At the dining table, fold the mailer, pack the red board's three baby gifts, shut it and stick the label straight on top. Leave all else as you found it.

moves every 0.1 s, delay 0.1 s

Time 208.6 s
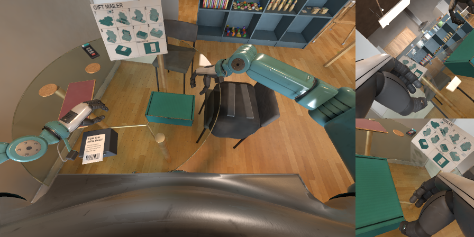C562 R529608356487598488432500574037t516522624i521571624m504575625e603561294 L420606314516581556471558424021t515471624i521435625m504435625e365528241 E500562

R531502532512478490500t500502501i500498501m500496500 L469507463503477496500i500499500
R524502523509483492500t500501500m500499500 L478509473502484497500m500499500
R514501514505491495500t500509499i500494499m500497500 L487508485501492499500
R505500506502497498500t499500500i500499500m500501500
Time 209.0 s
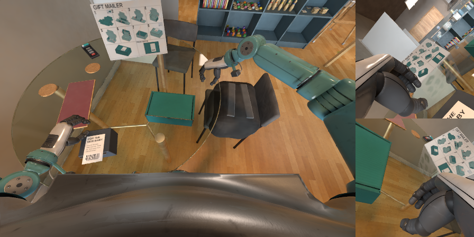C562 R540608367499600499417500555029t516526624i521568625m504571625e601559297 L409609302506579561494562421023t515472624i521434625m504434625e365527240 E500562

Rt499498500i500501500m500498500
hold
hold
hold
B498498503
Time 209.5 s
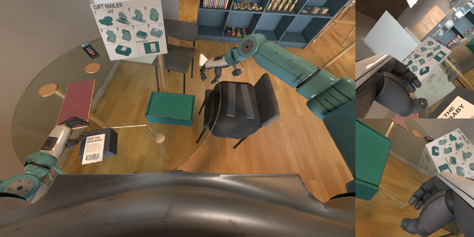C562 R540608367500600500416500555030t515524624i521569625m504569625e601559297 L409609302505579561494561421023t515472624i521434625m504434625e365528240 E500562

B492491515
B483479532
B475468548
B471462557
